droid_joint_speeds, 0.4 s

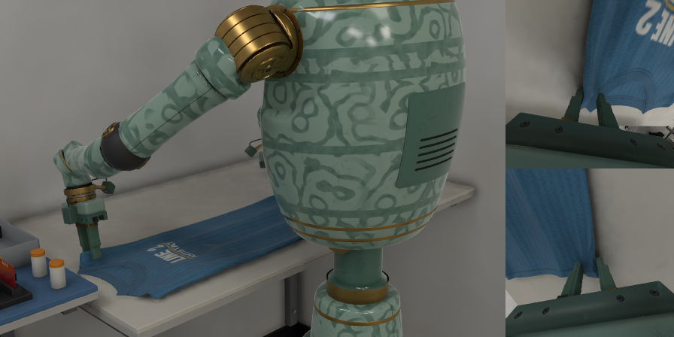R joints 49 23 -46 48 83 -109 -43, 498 -306 30, -21 0 -98, 98 0 -21, 26. L joints 50 25 -49 48 86 -107 -42, 497 313 30, -21 1 -98, -98 -1 21, 26. Torso joints 427. Base. Camera -793 1041 614, 70 -66 -27, -69 -72 -2

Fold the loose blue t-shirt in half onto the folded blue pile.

[0.06, -0.04, 0.00, -0.10, -0.01, 0.00, -0.05, 0.76, 0.07, -0.06, 0.00, -0.14, -0.02, 0.01, -0.07, 0.76, 0.000, 0.000, 0.000, 0.000]
